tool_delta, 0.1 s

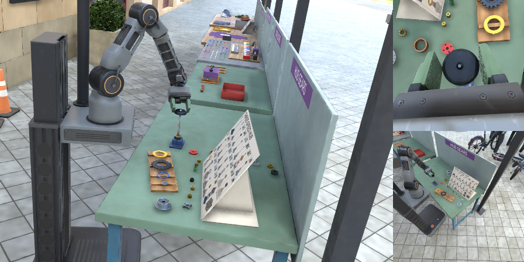R -4 586 1706, 20 58 -79, -97 0 -24, 57. Base. Camera 1617, 4 37 93, 99 -11 0

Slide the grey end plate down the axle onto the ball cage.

R470500521500500500494
